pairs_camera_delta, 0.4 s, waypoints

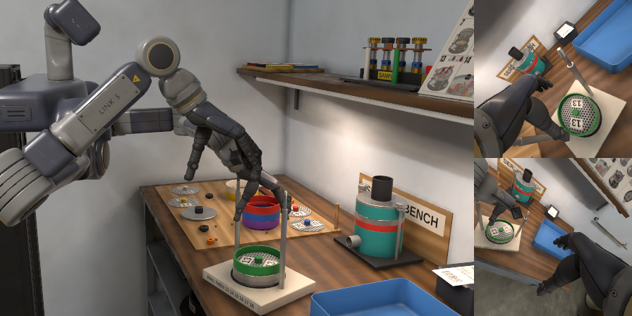R -29 27 878, -2 97 24, 97 -4 24, 96, tips 15 -12 123, 21 106 124, 4 106 125, -13 107 122, -28 104 102. L 63 140 1155, -1 97 24, -98 4 -20, 96, tips 15 17 121, 21 -103 125, 4 -106 124, -12 -106 121, -28 -105 102. Base. Camera 589, 2 -97 -24

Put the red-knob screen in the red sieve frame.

R: position x=+0 y=+0 z=+0 rotation rx=-0.2 ry=-0.1 rz=-0.1 thumb thumb_x=+0 thumb_y=+0 thumb_z=+0 | L: position x=+15 y=-101 z=-1 rotation rx=+0.0 ry=+3.8 rz=+1.0 grip=-21 thumb thumb_x=+0 thumb_y=-15 thumb_z=+4 index index_x=+0 index_y=+19 index_z=+1 middle middle_x=+0 middle_y=+19 middle_z=+1 ring ring_x=+0 ring_y=+20 ring_z=+1 little little_x=+0 little_y=+14 little_z=+6 | base forward=+0 left=+0 turn_left=+0.0
